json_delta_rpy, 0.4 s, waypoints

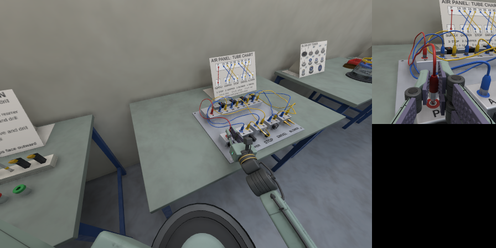R 684 -59 911, 90 42 -8, 43 -90 3, 11. Base. Camera 234 25 1354, 69 21 -69, 30 -95 0

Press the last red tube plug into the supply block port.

{"arm": {"position": {"x": -0.8, "y": -0.2, "z": -11.7}, "rotation": {"roll": 0.0, "pitch": 0.3, "yaw": 0.0}, "grip": 0.00}}
